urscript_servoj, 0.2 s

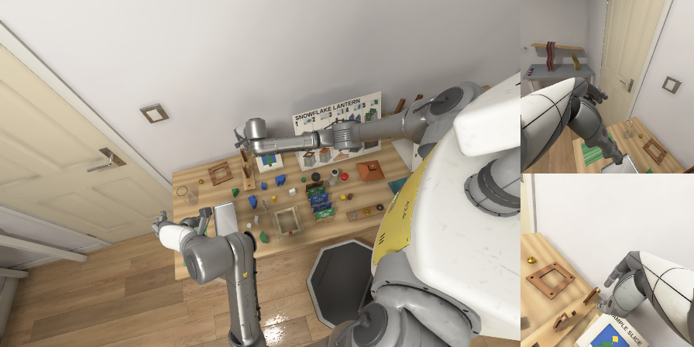R joints 34 19 -34 79 1 -75 69, 751 -201 983, 9 7 -99, 89 -45 5, 17, tips 15 27 134, 17 74 136, 6 47 80, -11 43 71. L joints 22 36 -17 138 15 -89 90, 607 225 1258, 45 -52 -72, -82 -55 -11, 104, tips 9 10 133, 25 -112 135, 7 -113 135, -11 -113 131. Torso joints 929. Base. Camera 224 265 1853, 37 -36 -86, -85 -51 -15
servoj([0.6017, 0.3354, -0.5943, 1.3811, 0.0137, -1.3025, 1.2085]) # right
rq_move(214) # right
set_thumb([0.015, 0.027, 0.134]) # right
set_index([0.017, 0.074, 0.136]) # right
set_middle([0.006, 0.047, 0.080]) # right
set_ring([-0.011, 0.043, 0.071]) # right
servoj([0.3866, 0.6234, -0.2992, 2.4052, 0.2549, -1.5521, 1.5736]) # left
rq_move(0) # left
set_thumb([0.009, 0.010, 0.133]) # left
set_index([0.025, -0.112, 0.135]) # left
set_middle([0.007, -0.113, 0.135]) # left
set_ring([-0.011, -0.113, 0.131]) # left
set_torso([0.929])
set_base([0.000, 0.000, 0.0000])

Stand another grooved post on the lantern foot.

servoj([0.6137, 0.2899, -0.5549, 1.2932, -0.0530, -1.3145, 1.3411]) # right
rq_move(215) # right
set_thumb([0.015, 0.028, 0.134]) # right
set_ring([-0.011, 0.043, 0.070]) # right
servoj([0.3863, 0.6235, -0.2985, 2.4057, 0.2557, -1.5517, 1.5735]) # left
set_base([0.000, 0.000, 0.0006])
